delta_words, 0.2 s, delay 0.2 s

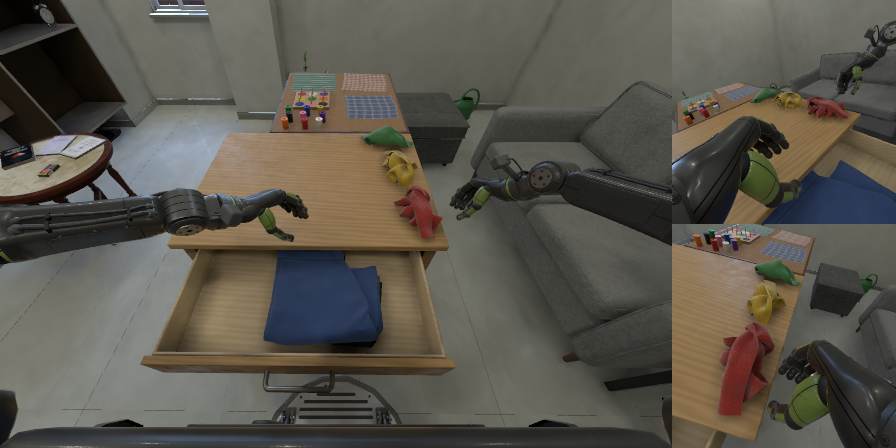R 337 497 467, -44 90 -9, 9 14 99, 40, tips 15 20 124, 21 74 125, 4 75 125, -13 75 122, -28 77 109. L -92 434 359, 54 84 -2, -42 25 -87, 46, tips 15 -16 124, 21 -77 125, 4 -78 126, -12 -77 122, -28 -80 109. Base. Head 0 50. Camera 1333, 0 77 64, 100 0 0

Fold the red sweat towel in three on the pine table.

R left 11 up 1 near 8 tipaway 2 ccw 1 tipright 3 close 1t500500500i500500500m500500500r500500500l500500500 L right 0 open 1t500500500i500500500m499501500r500500500l500501500 B500500500
